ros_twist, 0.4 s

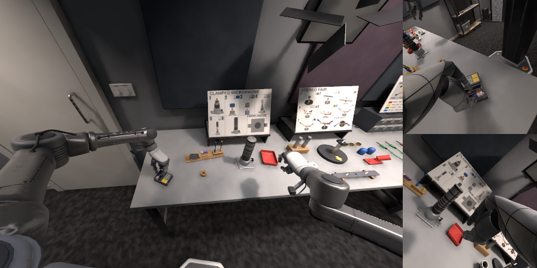R 563 -329 182, 48 -8 -88, 86 23 45, 7, tips 16 34 135, 17 66 135, 6 47 81, -11 44 72. L 542 291 41, -20 17 -96, 21 97 13, 8, tips 16 -33 134, 17 -68 135, 7 -47 80, -11 -44 72. Base. Camera 140 8 707, 75 8 -66, 11 -99 0

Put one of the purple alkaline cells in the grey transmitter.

right_twist: {linear: {x: 0.000, y: 0.001, z: 0.000}, angular: {x: 0.00, y: 0.00, z: 0.00}}
right_gripper: {position: 0.007}
right_thumb: {thumb_x: 0.000, thumb_y: 0.000, thumb_z: 0.000}
right_index: {index_x: 0.000, index_y: 0.000, index_z: 0.000}
right_middle: {middle_x: 0.000, middle_y: 0.000, middle_z: 0.000}
right_ring: {ring_x: 0.000, ring_y: 0.000, ring_z: 0.000}
left_twist: {linear: {x: -0.005, y: 0.009, z: 0.010}, angular: {x: -0.32, y: -0.39, z: -0.03}}
left_gripper: {position: 0.008}
left_thumb: {thumb_x: 0.000, thumb_y: 0.000, thumb_z: 0.000}
left_index: {index_x: 0.000, index_y: 0.000, index_z: 0.000}
left_middle: {middle_x: 0.000, middle_y: 0.000, middle_z: 0.000}
left_ring: {ring_x: 0.000, ring_y: 0.000, ring_z: 0.000}
cmd_vel: {linear: {x: 0.000, y: 0.000}, angular: {z: 0.000}}
